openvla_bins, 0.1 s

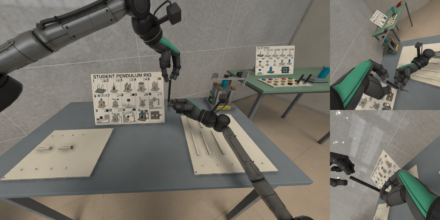R 24 -27 490, -98 -7 -17, -11 -52 84, 0, tips 16 38 124, 17 56 125, 7 45 63, -10 43 56, -22 42 51. L 19 -123 414, 3 81 58, -68 45 -58, 20, tips 15 -29 124, 24 -64 125, 6 -64 125, -10 -40 66, -22 -39 59. Base. Head 6 21. Camera 1209, -3 -82 -57

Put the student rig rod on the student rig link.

128 128 128 128 128 128 0 128 128 128 128 128 128 128 128 128 128 128 128 128 128 128 128 132 131 128 128 128 40 128 126 128 128 129 127 128 129 128 128 128 128 128 128 128 128 128 128 128 128
